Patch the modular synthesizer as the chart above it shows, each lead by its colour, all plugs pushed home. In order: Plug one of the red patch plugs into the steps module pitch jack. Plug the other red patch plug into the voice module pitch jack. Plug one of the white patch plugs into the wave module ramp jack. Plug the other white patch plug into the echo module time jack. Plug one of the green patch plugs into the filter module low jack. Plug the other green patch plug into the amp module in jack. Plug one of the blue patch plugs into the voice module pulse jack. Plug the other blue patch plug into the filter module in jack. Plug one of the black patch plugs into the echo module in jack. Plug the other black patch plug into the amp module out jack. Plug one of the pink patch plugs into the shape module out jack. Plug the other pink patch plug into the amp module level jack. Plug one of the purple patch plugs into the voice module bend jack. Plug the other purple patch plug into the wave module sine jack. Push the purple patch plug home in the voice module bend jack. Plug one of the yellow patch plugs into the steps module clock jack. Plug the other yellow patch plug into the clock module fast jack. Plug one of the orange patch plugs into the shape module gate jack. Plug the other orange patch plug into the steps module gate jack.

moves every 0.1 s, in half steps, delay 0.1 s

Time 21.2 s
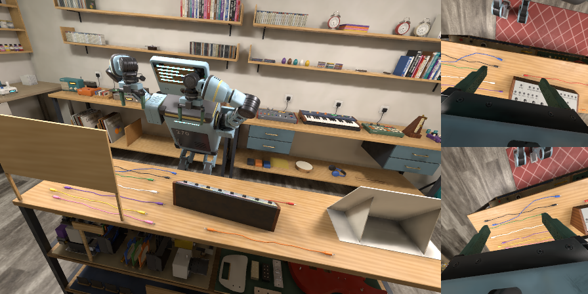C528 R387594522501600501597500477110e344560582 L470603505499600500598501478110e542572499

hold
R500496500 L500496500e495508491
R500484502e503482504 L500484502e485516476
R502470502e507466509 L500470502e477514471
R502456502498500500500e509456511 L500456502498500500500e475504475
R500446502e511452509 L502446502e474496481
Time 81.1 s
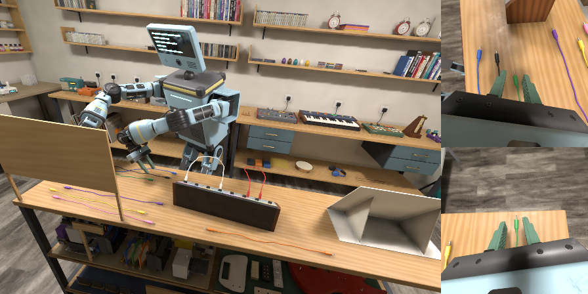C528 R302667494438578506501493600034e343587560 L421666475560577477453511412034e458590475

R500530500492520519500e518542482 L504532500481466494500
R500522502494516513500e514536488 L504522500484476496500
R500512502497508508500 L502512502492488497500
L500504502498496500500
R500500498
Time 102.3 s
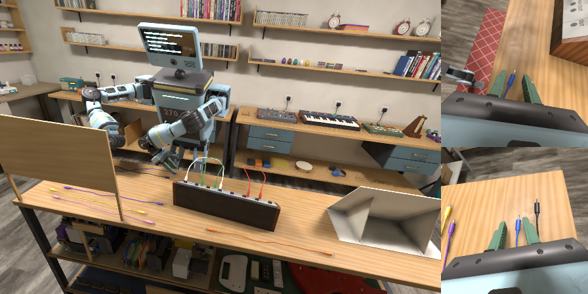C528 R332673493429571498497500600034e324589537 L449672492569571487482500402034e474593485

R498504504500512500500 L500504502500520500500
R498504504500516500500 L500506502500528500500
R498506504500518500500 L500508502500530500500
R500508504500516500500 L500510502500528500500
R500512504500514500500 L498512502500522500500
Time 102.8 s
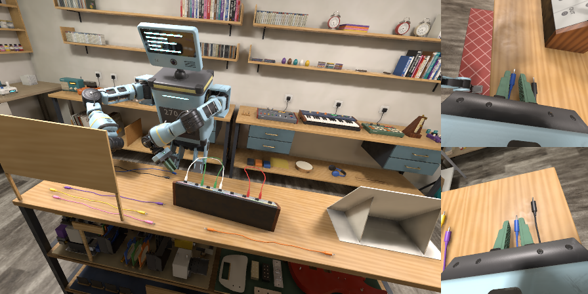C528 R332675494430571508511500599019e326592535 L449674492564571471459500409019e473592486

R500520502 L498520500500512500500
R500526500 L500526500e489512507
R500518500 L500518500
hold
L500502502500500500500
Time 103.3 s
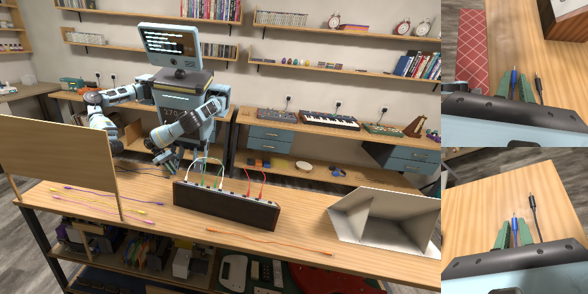C528 R332679494430570510515500599019e327595535 L449678492563571468455500411019e471594487

R500500500500500500481 L500502500500500500481
hold
L500502500
hold
hold
hold
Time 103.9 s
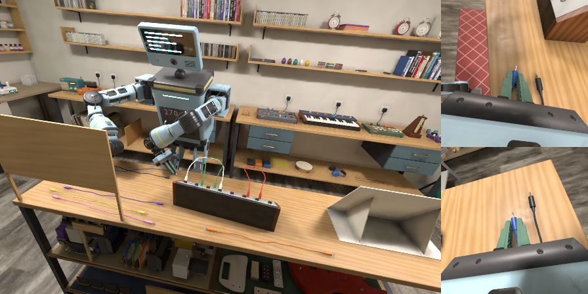C528 R332679495430571510515500599011e327595535 L449678493563571468455500411011e471594487

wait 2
R500468498503496494500 L500468498506508503500
R500430498505490491500 L498434498510516503500
R502398500506486487500e466430534 L498402500514522504500
R504388502508482485500e467426540 L500388502518526502500
R504376499508480483500e468428546 L498376500520528502500e538386499
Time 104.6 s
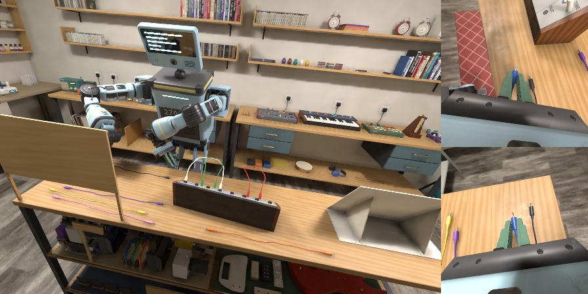C528 R332663494435576507506496600011e322586539 L448663492557575466443506418011e475584485

R510378499508480483500e474436543 L498380498522530505500e541386507
R531390498508478481500e488444531 L505390493524534505500e562410504
R559402493511476479500 L514404482526536505500e581438500
R594436487513476477500 L524438469526538505500e589466495
R619472484511476477500 L531472462526538505500e588492493
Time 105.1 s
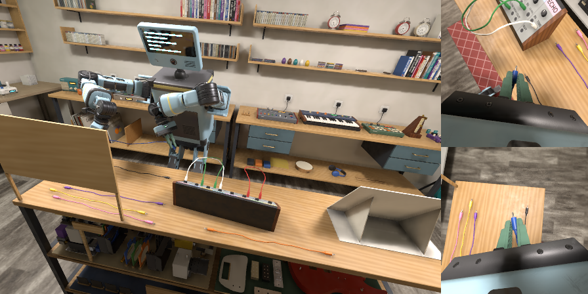C528 R345632493451587501481488597011e319568546 L450632489540586468418519446011e496557484

R629492484511476479500 L533490458526536505500e590506493
R631500484511476479500 L535496458523534507500e589510497
R633502486509478479500 L535500458523534507500e585514500
R631502486509478479500 L535498460524534505500
R631498484509478479500 L535496460522536505500
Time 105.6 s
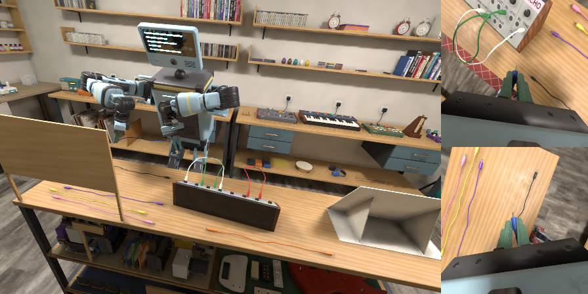C528 R380631488469595501458485589011e334567531 L460630477526594478404522480011e519560484

R631502486511478479500 L535500460524536505500
R631500486509476479500e574510453 L535498460523534507500
R628500488509476479500e576508459 L535496462523534507500
R620498489509478479500e575512463 L533498464522534505500
R606498489508480481500 L528498469520532504500
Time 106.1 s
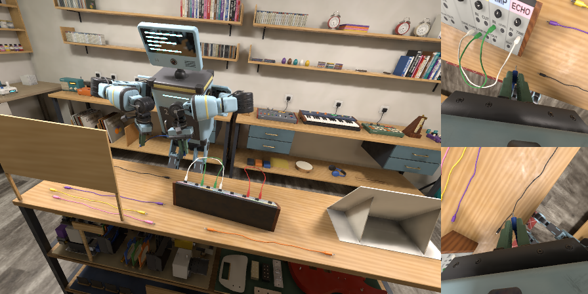C528 R412631484485599505439487578011e350569520 L469630468517598491402518513011e533565486

R569500492506484483500 L519498480518526504500
R534500498506486485500 L507498493516524504500
R512500501508482483500 L500500502520530504500
R504500502509476479500 L500500504524534505500e498508498
R502500502508478481500 L500500504522532505500
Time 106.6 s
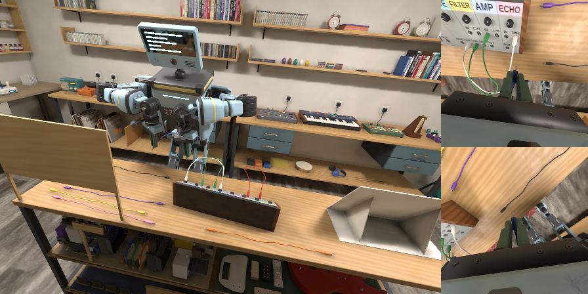C528 R426631483501599511425493565011e359574516 L472630465512599505410509542011e537568486

R502500500506484485500 L500500504518526504500
L500500504510514503500
R500500500502498498500
L500500500
R500500500500500500500 L500500500500500500500
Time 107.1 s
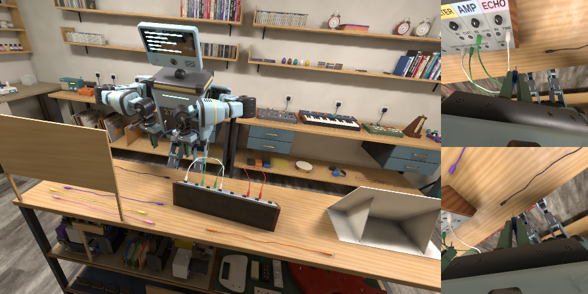C528 R426631484509598516418498557011e356578516 L472630465511599514417501556011e537570486

hold
B500501501
L500500500 B503504506
B508510514
B513517524
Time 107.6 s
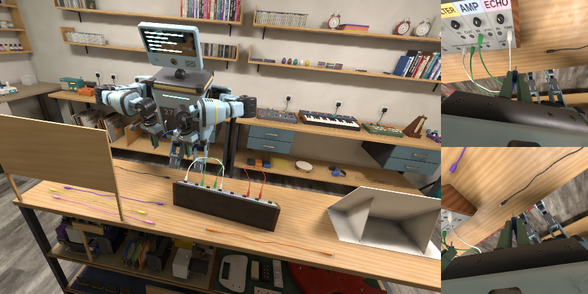C528 R429631482509598515417499556011e358578513 L475629465511599513416502554011e540570486

B517524532
B520529539
B522532544
B523534547
B524535548
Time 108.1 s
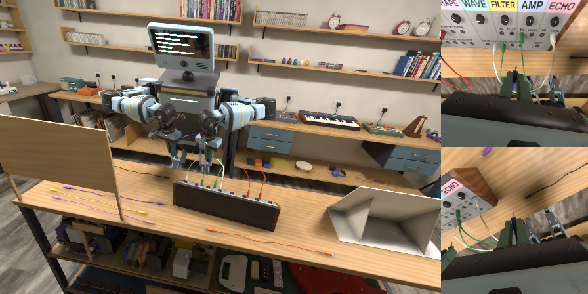C528 R459631466506598517410498543011e384578486 L507630455508599515409501541011e567570486

B524534546
B522531543
B519527538
B516522531
B512517523
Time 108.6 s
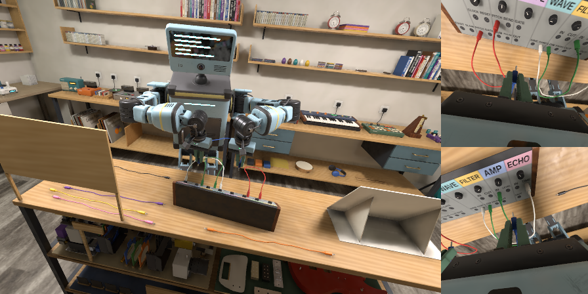C528 R491631454503598517404498528011e413578463 L540630451505599516404501526011e595570491

B507510514
hold
hold
hold
hold
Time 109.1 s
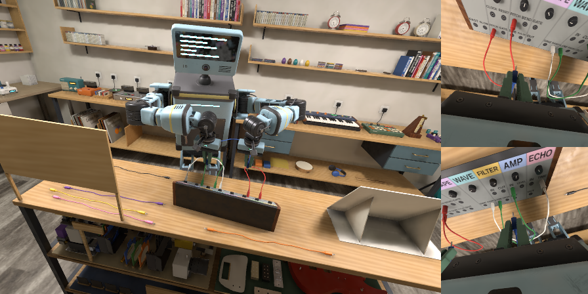C528 R495631453503598517403498526011e418578460 L544630451506599516403501524011e599570493

hold
hold
hold
hold
hold
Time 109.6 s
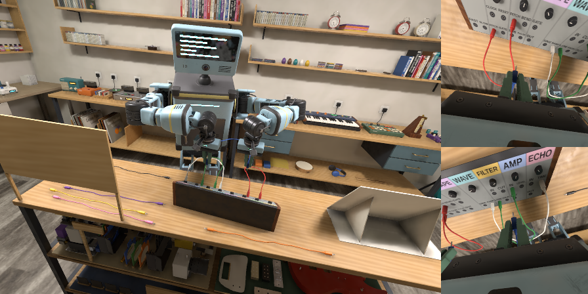C528 R496631453503598517403498526011e418578459 L545630451505598516403501524011e599570493

hold
L501536494
R502500500 L499574490
R504502499 L500596486
R504502499 L500596482e486540482
L499580478
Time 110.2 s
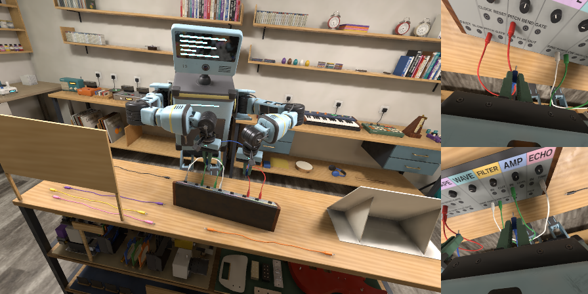C528 R496631453503598517403498526011e419578459 L545646449506598517403501524011e597579489

L495556475
L494528483
L499508494
hold
hold
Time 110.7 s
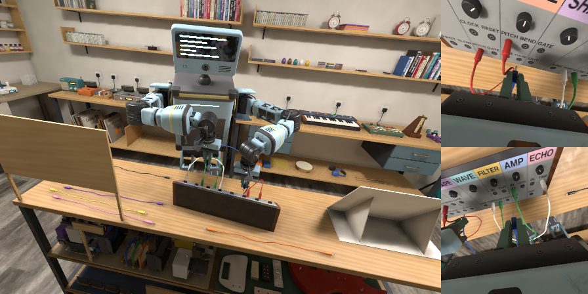C528 R496631453503598517403498526011e419578459 L544656445506598517403501524011e594582487

hold
hold
hold
hold
hold
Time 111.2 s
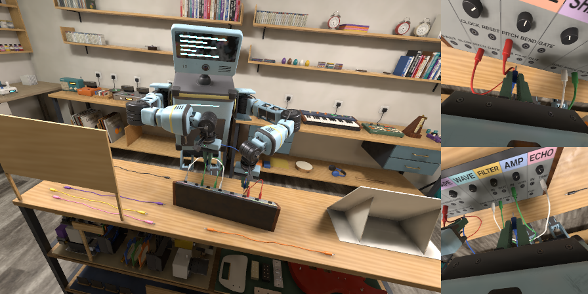C528 R496631453503598517403498526011e419578459 L544656445505598517403501524011e594582487

L493512491
L488522484
L490526481
L494526481
L494526481498500500500
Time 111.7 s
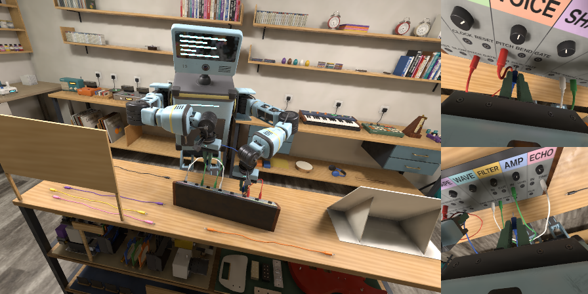C528 R496631453503598517403498526011e419578459 L542660442506598517403502524011e592585485

L494526481
L496524485
hold
hold
hold
hold
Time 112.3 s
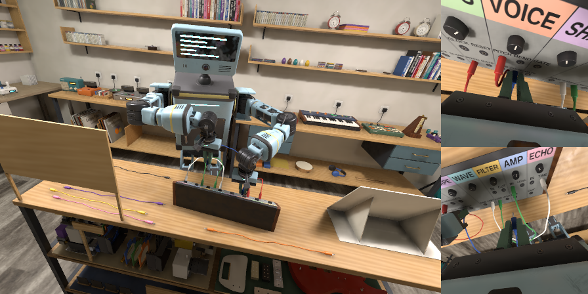C528 R496631453503598517403498526011e419578459 L542662441507598517403502524011e589587483

L497516490
L499508494
L498502498498500502510
L498500500498500502508
hold
hold
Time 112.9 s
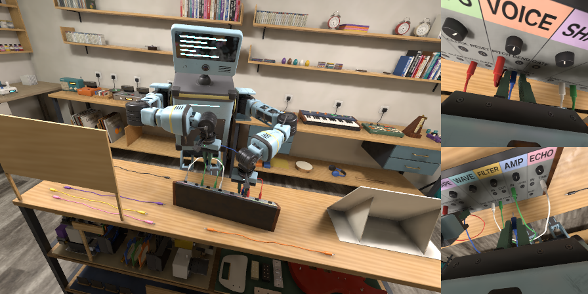C528 R496631453503598517403498526011e419578459 L542662441506598517403502524019e590586484

L502496500
L503472506e507478505
L503440510e513462510
L503408510e513452512
R504500500 L505392507e510450513
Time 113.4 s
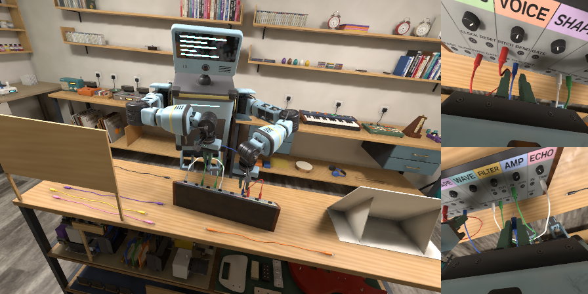C528 R496631453503598517403498526011e419578459 L542650442506599516403502524019e592579486

R520506498 L515404496e507456511
R537512496 L526428485
R545526494 L535456480
R546538490 L535470478
R526560485 L526488487
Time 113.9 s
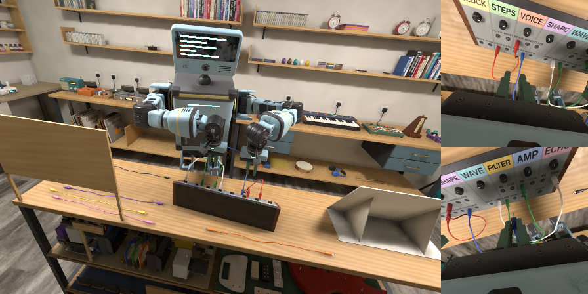C528 R504635452503598517403498526011e426580460 L548632439506599516403502524019e594572488

R505570478 L515496494
R495564475e504530500 L506500497
R493548475
R498524484
R499510496
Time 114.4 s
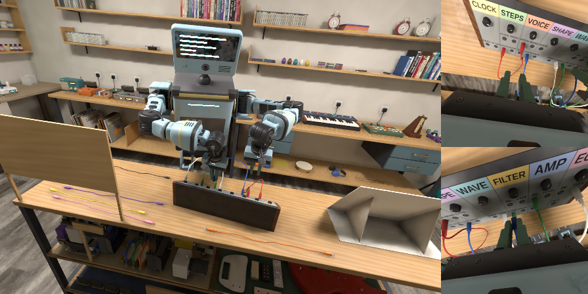C528 R505650446503598518403498526011e430589460 L551631438506598516403502524019e595572489

hold
hold
hold
hold
hold
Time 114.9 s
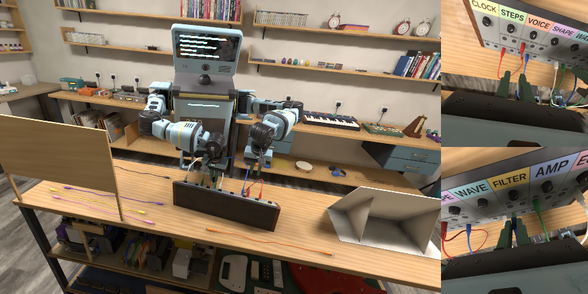C528 R505650446503598517403498526011e430588460 L551631438506598516403502524019e595572489

R501510490500498500500
R500520482498498498500
R498526480
R496524481
R496524483
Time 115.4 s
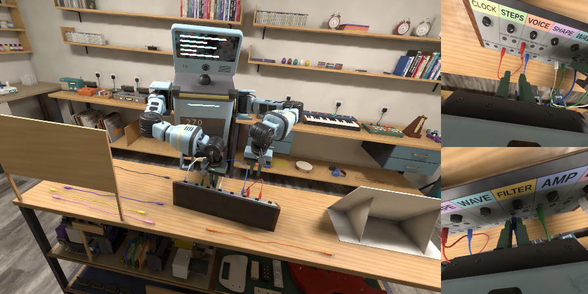C528 R505654443504598517403499525011e431591460 L551631438506598516403502524019e595572489

R494524483
R496522483496500501500
hold
hold
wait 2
R499508494
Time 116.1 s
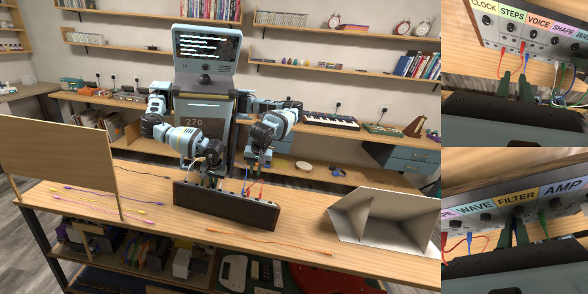C528 R505656441504598518403499524011e432592460 L551631438506599516403502524019e595572489

R500500498498502500510
R500498500500500500508
hold
hold
R502494502
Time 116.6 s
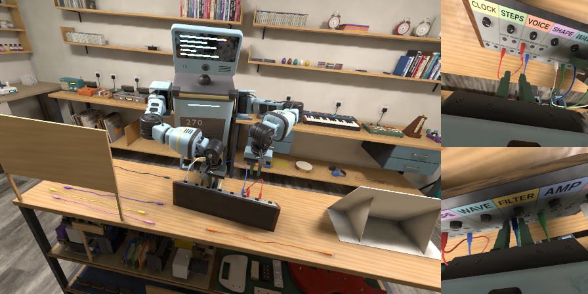C528 R505656441504598517403499525019e431592460 L551631438506598516403502524019e595572489

R503474506
R503446510e496464498
R501418510e494448497
R501404508
R501416504
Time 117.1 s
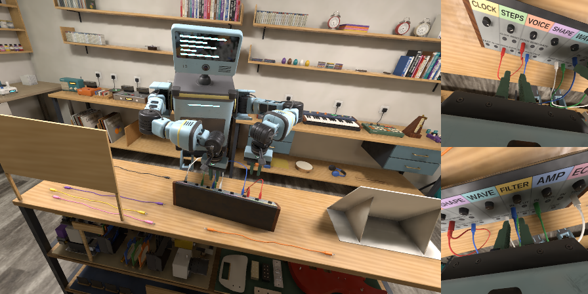C528 R505642443504598517403499525019e430583460 L551631438506598516403502524019e595572489

R500440502
R500470500
R500490500
hold
hold
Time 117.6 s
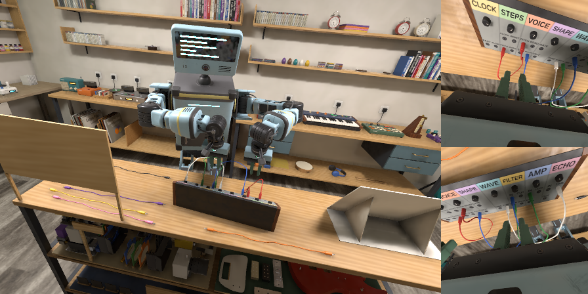C528 R505631443504598517403499525019e430579460 L551631438506598516403502524019e595572489

B499498497
B497494489
B495488477
B492482465
B489476455
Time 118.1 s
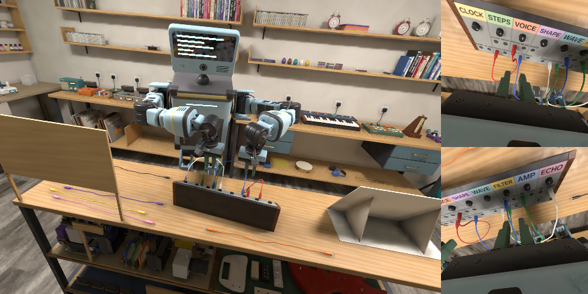C528 R494631444504598517405499531019e420579465 L539631435507599516405501530019e586572483

B487472446
B485469440
B484467436
B483466435
B483467435
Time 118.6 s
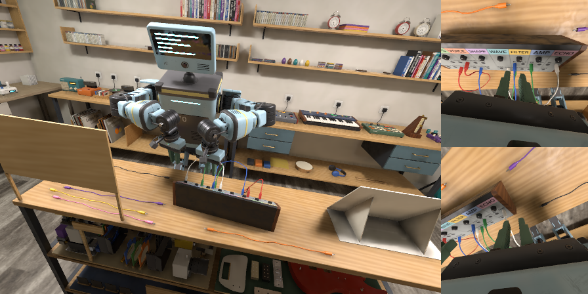C528 R455631450508598516413499549019e391579483 L497631433510598514413502549019e557572472

B484469438
B486471443
B488475451
B490479460
B493485471
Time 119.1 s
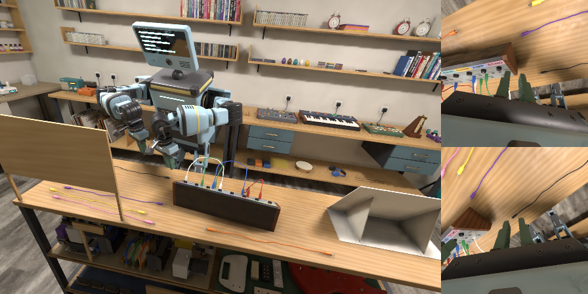C528 R416631466511598513426500567019e359579513 L454631440513598512425502566019e519572464

B496491482
hold
hold
hold
hold
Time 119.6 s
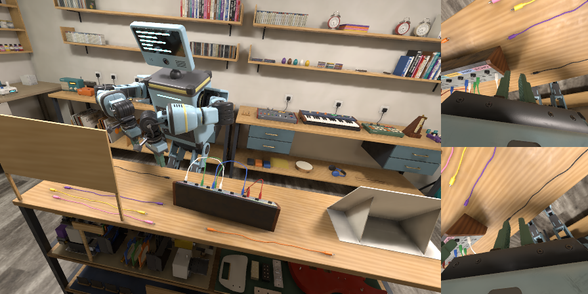C528 R409631470512598513429499570019e352579522 L446631442513598511428502569019e509572464

hold
hold
L500500500
hold
hold
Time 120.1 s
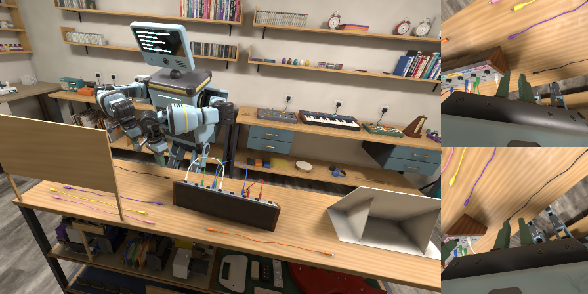C528 R409631470512598513429499570019e353579522 L446631442513598511428502569019e509572464

R498500500497506506500 L500500498490488497500
R496500500494512513500 L500500496480476496500
R496500500494516519500 L503500494474466495500
R492502499493518521515 L502502496471458492515
R481506504491520521500 L502506500469456490500
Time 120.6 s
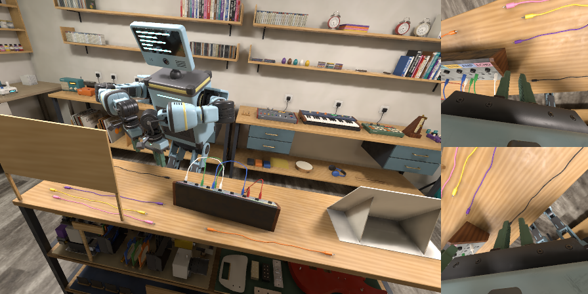C528 R408631470500600508437494578023e354576521 L446631441517599497414516548026e510570464

R464512512491520523500 L499512508467456490500
R439522523491520523500 L495520522467456492500e478488499
R417534534491520523500e444492525 L494530535467458492500e468492500
R398540544491520521500e431494536 L492538545469458492500e458500497
R387542548492518519500e424498545 L490542551471460492500
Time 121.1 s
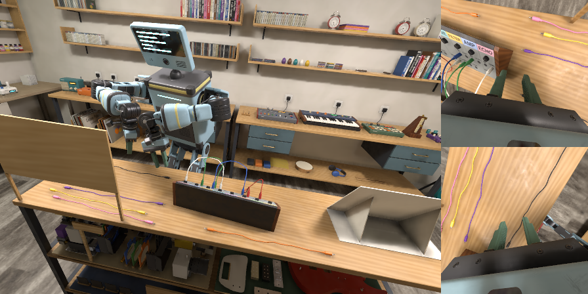C528 R390638477480598501455490589034e343573527 L445638448530593476405531504034e503568464

R381550552494518519500e426508547 L489548553471460492500
R383548552493518521500e432508548 L489544553471460492500
R383546552493518521500e437510551 L491544553471460492500
R385544550493518521500e441512553 L491544553471460492500
R383544550493520521500e445512554 L491542555471460492500
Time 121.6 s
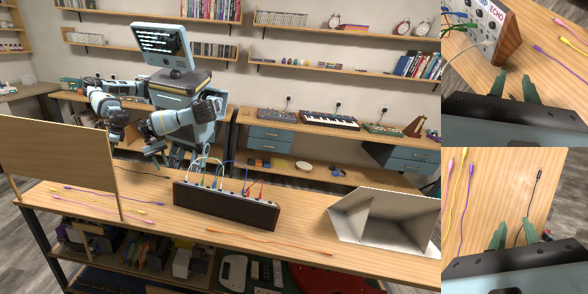C528 R361649490463593499471489595034e328575538 L443649461545583467413533464034e488572464

R385548552494520519500e449518554 L491546557471460492500e418532514
R385544550491518521500e453516557 L491544555471458492500e415522522
R389544549491518521500e461518552 L489542553468458494500e420530526
R408548543493520521500e476524533 L494546546469458492500e433548524
R434544530493520523500 L498542534469458492500
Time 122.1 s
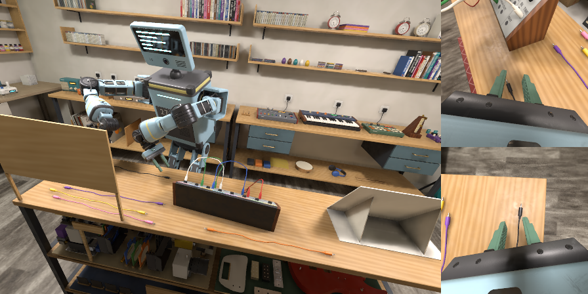C528 R328663505444583502492493599034e313581555 L440662477566567466439521423034e463583470

R464540516491520525500 L502542518469456492500
R487536504491520523500 L503538506468458494500
R498530500494516519500 L504530502474464495500
R498524500496512514500 L502522502480474496500
R500512500497506508500 L502512502488486497500
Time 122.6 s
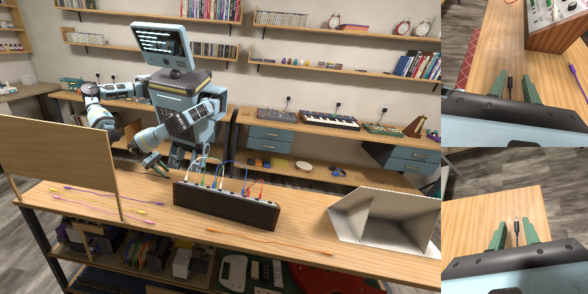C528 R323672507431572506508499600034e316588550 L441671479579556476469503405034e456593474

R500504500
L500500500
hold
hold
R500512500500502498485 L502514502502502500485
R502524502500504498500 L503526506
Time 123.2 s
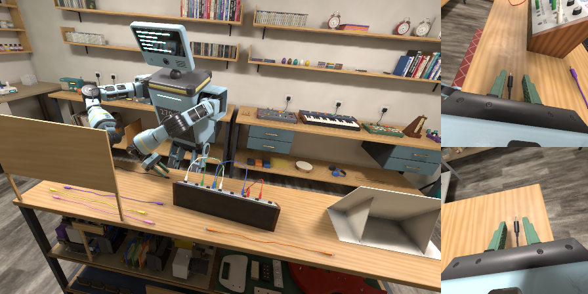C528 R323673507429571507510500600034e317590549 L441672480581554477472500404034e455596475

R502530502 L503532506500502502500
R500526500 L500526502500502502500
R500516500 L500516500
hold
hold
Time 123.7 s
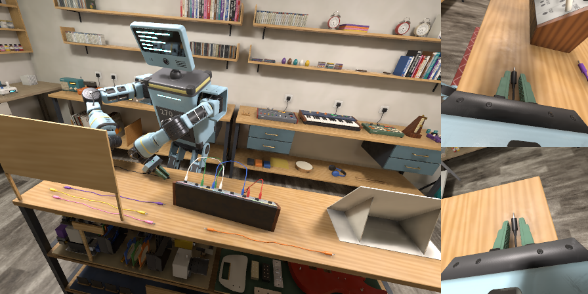C528 R323679508430571508511500599019e318593548 L442678481580555476471500404019e455600476

R500502500500500500481 L500502500500500500481
hold
hold
hold
hold
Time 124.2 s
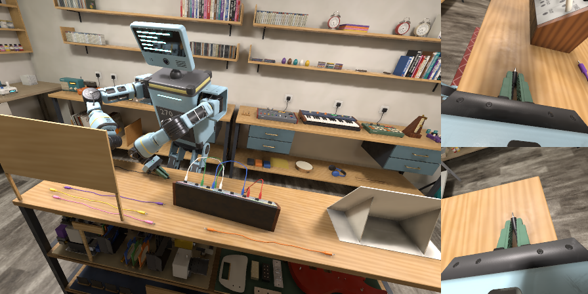C528 R324679508430571508511500599010e319594548 L442678481580555476471500404011e455600476

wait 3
R500466498503494494500 L500468498506508503500e505464491
R500428496505488489500 L499430496511518505500e514428482
R502394498506486487500 L497396496515524508500e518388484
R506384503508484485500 L498382500517528508500e524376489
R504372499508482483500e477420552 L498372498519532510500e530364500
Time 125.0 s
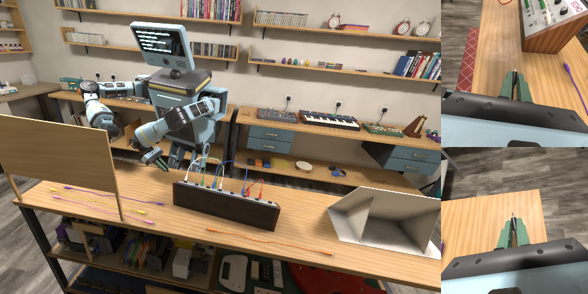C528 R324659507436577504501495600010e313580556 L441658480572562469455507411011e458579473

R508376499510480481500e484426550 L499378496521532509500e544378503
R527390491511478479500 L491390491521536511500e554402503
R548418484513476477500 L490416487525542511500e556416507
R566444474513474477500 L485444478527544513500e556436505
R581468468511474477500 L481468475527544513500e557468495
